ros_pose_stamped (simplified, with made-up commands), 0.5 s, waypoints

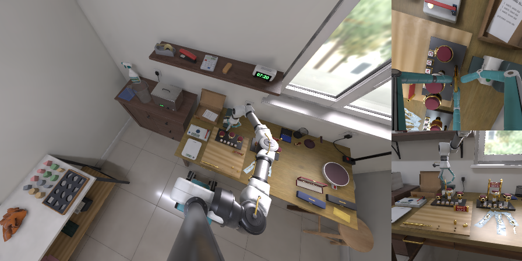R 668 -65 138, 0 0 -100, 97 -25 0, 21, tips 0 -18 167, 14 8 168, -14 8 167. Base. Camera 35 18 1260, 39 17 -91, 38 -92 0
pose: {position: {x: 0.6677, y: -0.0645, z: 0.1385}, orientation: {x: 0.791, y: 0.612, z: 0.002, w: 0.000}}
gripper: {position: 0.0210}
thumb: {thumb_x: 0.0000, thumb_y: -0.0177, thumb_z: 0.1675}
index: {index_x: 0.0144, index_y: 0.0084, index_z: 0.1679}
middle: {middle_x: -0.0140, middle_y: 0.0082, middle_z: 0.1672}
base: {forward: 0.0000, left: 0.0000, turn_left: 0.000}

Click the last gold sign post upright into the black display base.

pose: {position: {x: 0.6608, y: -0.0648, z: 0.1772}, orientation: {x: 0.790, y: 0.614, z: 0.001, w: 0.000}}
gripper: {position: 0.0236}
thumb: {thumb_x: 0.0000, thumb_y: -0.0181, thumb_z: 0.1672}
index: {index_x: 0.0159, index_y: 0.0094, index_z: 0.1678}
middle: {middle_x: -0.0154, middle_y: 0.0093, middle_z: 0.1672}
base: {forward: 0.0000, left: 0.0001, turn_left: 0.000}
